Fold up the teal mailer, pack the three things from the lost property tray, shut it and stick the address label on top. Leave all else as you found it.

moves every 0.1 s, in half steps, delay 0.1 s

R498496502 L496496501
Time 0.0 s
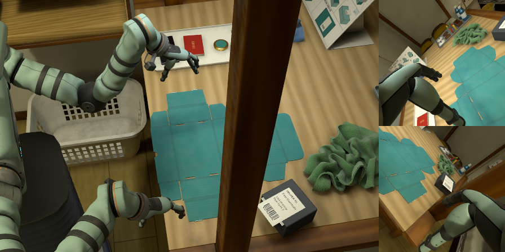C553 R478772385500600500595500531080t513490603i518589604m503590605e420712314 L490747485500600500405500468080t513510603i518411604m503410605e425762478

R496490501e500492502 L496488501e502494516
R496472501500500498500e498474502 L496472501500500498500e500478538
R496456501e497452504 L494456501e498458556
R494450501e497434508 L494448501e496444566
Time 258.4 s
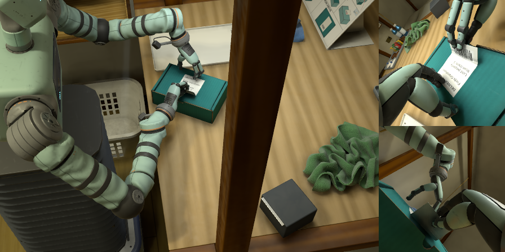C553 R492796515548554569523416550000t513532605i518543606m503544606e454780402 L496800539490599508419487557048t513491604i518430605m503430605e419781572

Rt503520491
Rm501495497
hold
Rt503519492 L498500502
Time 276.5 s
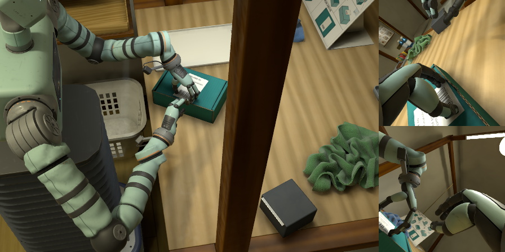C553 R492782485550542576518409538013t513526605i518552605m503553605e446771374 L493802514501600500416500554048t513491604i518430605m504430605e415790557

Lm500500501
hold
hold
L498498502
L495484505501502504500
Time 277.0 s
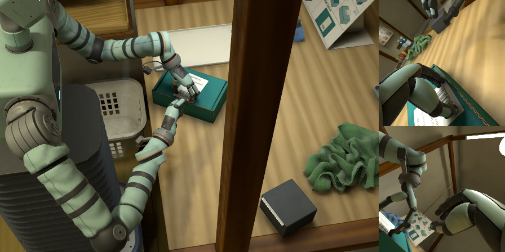C553 R492782485550542576518409538013t513526605i518552605m503553605e446771374 L493802514500600501416500554048t513491604i518430605m503430605e416790557

L477476517508500513500
L459478528515500521500
L468492521512500516500
L487508508
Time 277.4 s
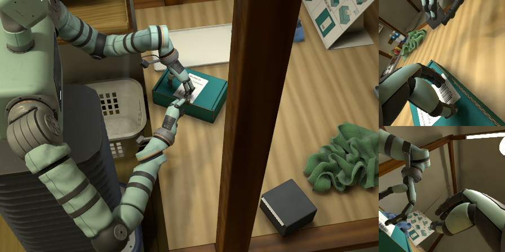C553 R492782485550542576518409538013t513526605i518552605m503553605e446771373 L487799519490599508417487554048t513491604i518430605m503430606e418787561

L498516500e493508491
L500516500e492508489
L498510500m500499500
L498508502
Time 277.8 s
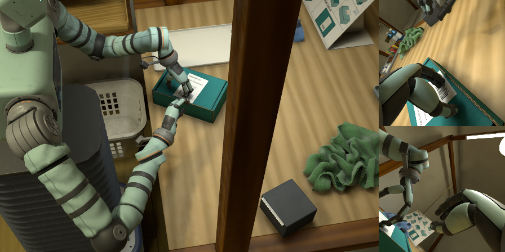C553 R492782484550542576518409538013t513526605i518552605m503553605e446771373 L487801518489599508417487554047t513491604i518430605m503432605e417788560

L498496502
L499482506
L512478524
L522484540
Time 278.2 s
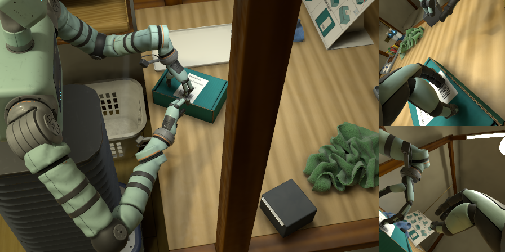C553 R493782485550542576518409538013t513526605i518552605m503553605e446771374 L488799521489599508417486554048t513491604i518430605m503430605e419787562

L516498531
L504510513
L500516502500500500500
L498516498
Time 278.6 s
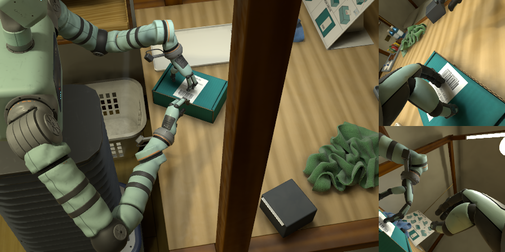C553 R492782485550542575518409539013t513526605i518552605m503553605e446771373 L490800525488599508417486554048t513491604i518430605m503430605e419786563

L496510499
L496508501
L498494502
L499482504e512496500
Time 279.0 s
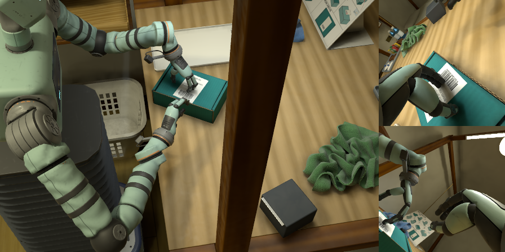C553 R492782485550542576518409538013t513526605i518552605m503553605e446771374 L490801524489599508417487554048t513491604i517430605m503431605e418786563

L513478522e515490506
L522484540e514486514
L516498531
L502512510
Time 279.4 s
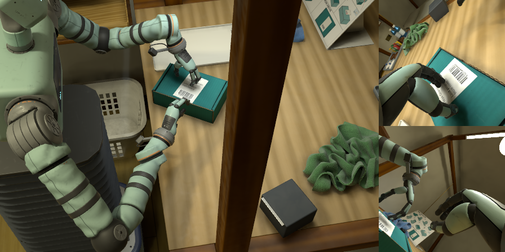C553 R492782485550542575518409539013t513526605i518552605m503553605e446771373 L494798530488599508417486554049t513491604i518430605m503430605e421784565

L498516502
L498516500
L498510500
L496506499
